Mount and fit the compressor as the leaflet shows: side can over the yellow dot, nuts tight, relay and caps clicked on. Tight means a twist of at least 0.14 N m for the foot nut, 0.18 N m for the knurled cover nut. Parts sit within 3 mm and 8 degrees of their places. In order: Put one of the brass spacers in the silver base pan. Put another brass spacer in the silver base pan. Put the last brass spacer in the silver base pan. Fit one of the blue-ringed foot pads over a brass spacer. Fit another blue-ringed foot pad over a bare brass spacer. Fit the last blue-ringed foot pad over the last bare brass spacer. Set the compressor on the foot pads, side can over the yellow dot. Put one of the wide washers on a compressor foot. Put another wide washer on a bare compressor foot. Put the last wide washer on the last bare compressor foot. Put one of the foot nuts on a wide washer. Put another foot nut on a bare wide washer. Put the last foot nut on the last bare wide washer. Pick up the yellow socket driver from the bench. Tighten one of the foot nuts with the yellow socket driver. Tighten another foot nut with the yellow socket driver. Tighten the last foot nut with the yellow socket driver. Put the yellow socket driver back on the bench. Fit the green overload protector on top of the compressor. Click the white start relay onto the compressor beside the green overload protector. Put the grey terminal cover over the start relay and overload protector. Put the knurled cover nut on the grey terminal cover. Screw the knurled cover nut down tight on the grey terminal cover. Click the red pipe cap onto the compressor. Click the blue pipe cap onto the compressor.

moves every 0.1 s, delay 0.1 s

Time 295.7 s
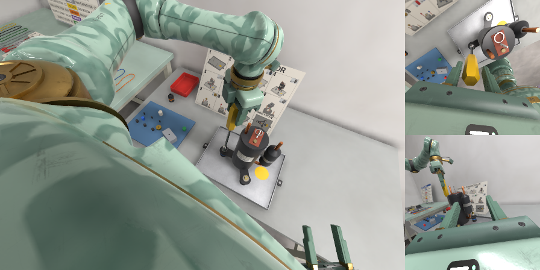C559 R569608254499474597600500501060e521597152 L519593324500600500541500409045e453539355 E544559

L500499500500445500500
L500499500500445500500
L500500499500445500500
L500500500500445500500
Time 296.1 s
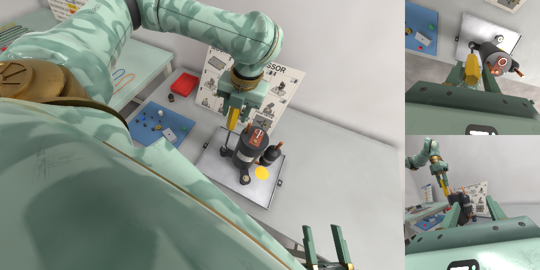C559 R569608254499474597600500501060e521597152 L519593324500600500594500467045e453534355 E544559

L500499500500445501500
L500499500500445501500
L500499499500445500500
L500500499500445500500
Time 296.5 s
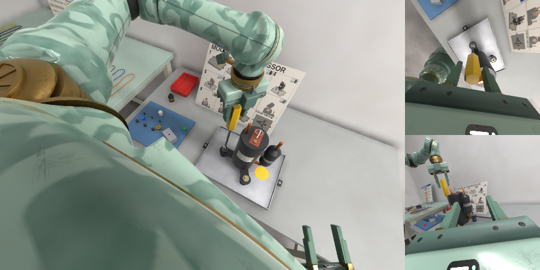C559 R569608254499474597600500501060e521597152 L519593324499600500589501545045e454528355 E544559

L499500500500445500500
L500500500500444500500
L500499500500444500500
L500499500500445500500
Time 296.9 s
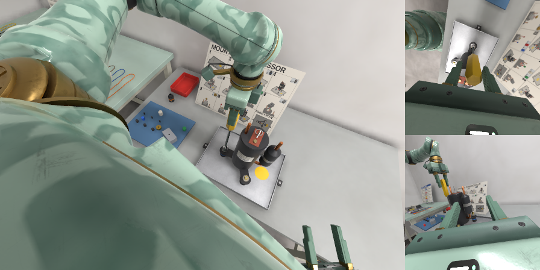C559 R569608254499474597600500501060e521597152 L519593324500600500529500596045e454524354 E544559

L499499500500445500500
L499500500500445500500
L500500500500445501500
L500499499500449501500
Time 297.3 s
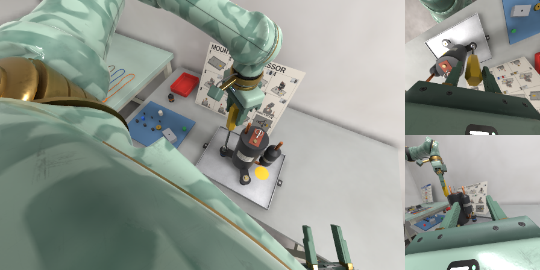C559 R569608254499474597600500501060e521597152 L518593324500600500451500587045e455518354 E544559

L500499499500467500500
hold
L499500500500498500500
hold
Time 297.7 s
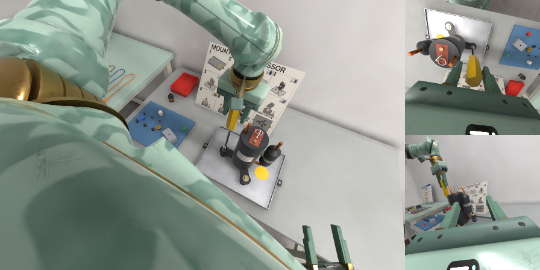C559 R569608254499474597600500501060e521597152 L519593324500600500416500554045e456515353 E544559

L500500500500500500497
hold
L500500500500500500497
hold
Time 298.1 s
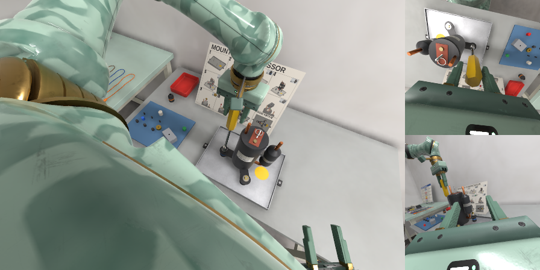C559 R569608254499474597600500501060e521597152 L518593324500600500416500554042e456515353 E544559

L500499500500500500497
hold
L500499500500500500497
hold
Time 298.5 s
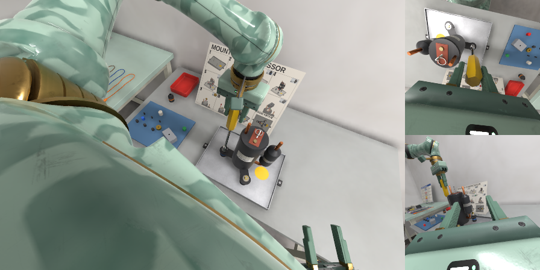C559 R569608254499474597600500501060e521597152 L519593324500600500416500554036e456515353 E544559

L500500500500500500497
hold
L500500500500500500497
hold
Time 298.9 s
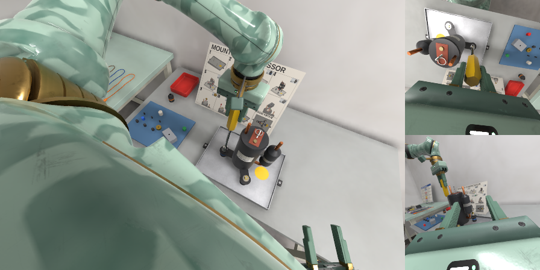C559 R569608254499474597600500501060e521597152 L519593324500600500416500554030e456515353 E544559

L500500499500500500497
hold
hold
hold
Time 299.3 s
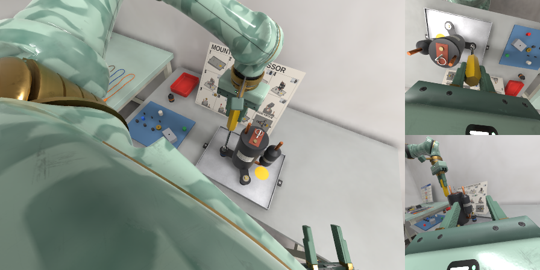C559 R569608254499474597600500501060e521597152 L519593324499600500416500554028e456515353 E544559

L500500500500512500500
L500500500500534500500
L500500500499550499500
L500500500499555499500
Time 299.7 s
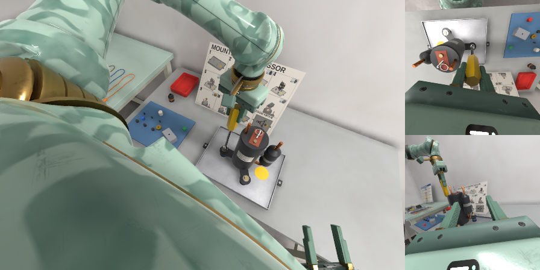C559 R569608254499474597600500501060e521597152 L519593324499600500429499571028e456516353 E544559

L500500499499555499500
L500500499499555499500
L501500499499555499500
L501500499499555500500
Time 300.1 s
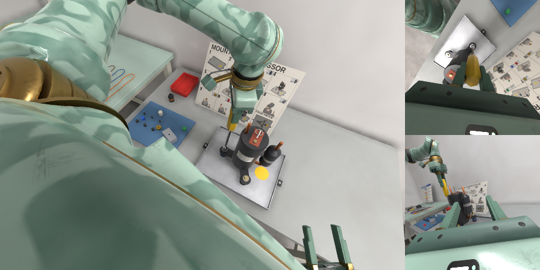C559 R569608254499474597600500501060e521597152 L518593324499600500511500599028e455522354 E544559

L500500499499555500500
L500500499499555500500
L500500499499555500500
L500500499499555500500
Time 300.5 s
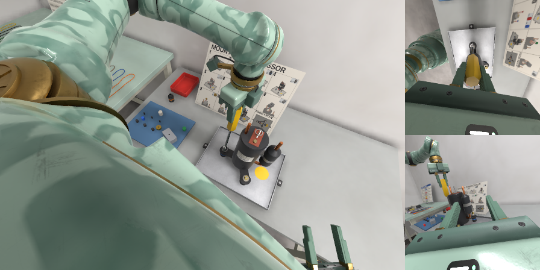C559 R569608254499474597600500501060e521597152 L519593324500600500579500561028e454527355 E544559

L500500500499555500500
L500500500499555500500
L500500500499555500500
L500500499500555499500
